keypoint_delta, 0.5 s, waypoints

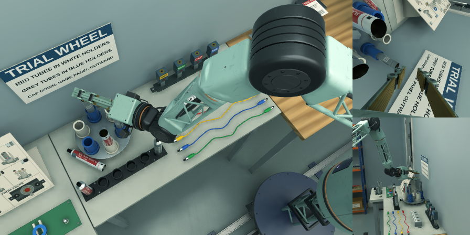R -288 940 476, -86 29 42, -38 -91 -17, 44. Base. Camera 2099, 3 92 39, 100 -4 0

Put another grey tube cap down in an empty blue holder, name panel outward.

R464494451535522524585526608 B500500500
